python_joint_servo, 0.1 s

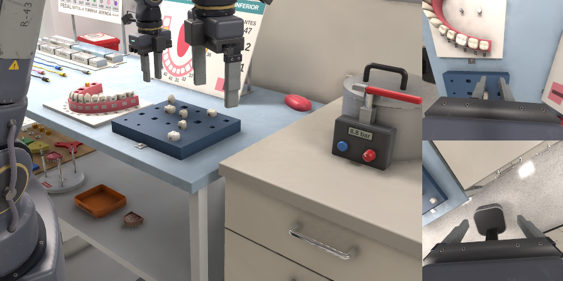R joints -27 20 -10 93 -16 74 30, 443 -139 253, 0 1 -100, -12 -99 -1, 110. L joints 22 46 11 60 -29 71 97, 582 398 109, 0 0 -100, 97 22 0, 29. Torso joints 515. Base. Camera 34 -781 511, 48 77 -42, 85 -53 -1
right.servo_j([-0.476, 0.353, -0.171, 1.622, -0.281, 1.286, 0.532])
right.gripper.move(0.110)
left.servo_j([0.383, 0.805, 0.193, 1.051, -0.509, 1.242, 1.697])
left.gripper.move(0.029)
torso.move(0.515)
base.move(0.000, 0.000, 0.000)

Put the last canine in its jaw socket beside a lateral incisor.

left.servo_j([0.314, 0.932, 0.169, 0.911, -0.505, 1.265, 1.786])
